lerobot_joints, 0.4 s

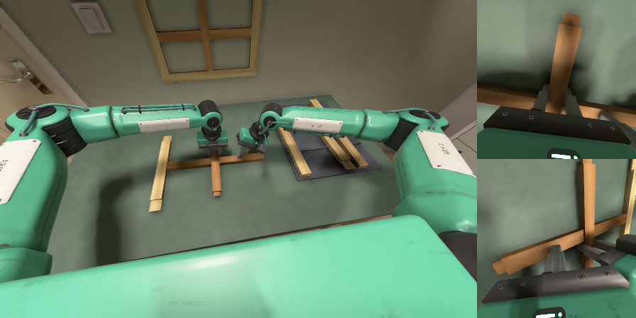R joints 77 44 -90 110 -89 58 63, 529 -78 833, 0 49 -87, -1 87 49, 0. L joints 86 20 -100 96 85 -81 75, 560 25 814, 1 3 -100, -2 -100 -3, 31. Torso joints 561. Base. Head -9 53. Camera 126 -11 1344, 60 -9 -80, -15 -99 0
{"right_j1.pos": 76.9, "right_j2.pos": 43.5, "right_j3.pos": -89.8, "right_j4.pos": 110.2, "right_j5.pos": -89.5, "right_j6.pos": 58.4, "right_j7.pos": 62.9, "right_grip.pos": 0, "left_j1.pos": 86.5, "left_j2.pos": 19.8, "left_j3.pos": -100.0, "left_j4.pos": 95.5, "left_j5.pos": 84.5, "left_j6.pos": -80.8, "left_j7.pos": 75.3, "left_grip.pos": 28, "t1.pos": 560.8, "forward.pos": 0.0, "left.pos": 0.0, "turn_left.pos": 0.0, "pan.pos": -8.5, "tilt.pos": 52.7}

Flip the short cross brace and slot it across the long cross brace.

{"right_j1.pos": 76.4, "right_j2.pos": 43.2, "right_j3.pos": -90.3, "right_j4.pos": 109.9, "right_j5.pos": -90.1, "right_j6.pos": 58.2, "right_j7.pos": 62.8, "right_grip.pos": 0, "left_j1.pos": 86.0, "left_j2.pos": 20.4, "left_j3.pos": -99.9, "left_j4.pos": 96.1, "left_j5.pos": 84.0, "left_j6.pos": -79.7, "left_j7.pos": 75.9, "left_grip.pos": 19, "t1.pos": 559.9, "forward.pos": 0.0, "left.pos": 0.0, "turn_left.pos": 0.0, "pan.pos": -8.5, "tilt.pos": 52.7}
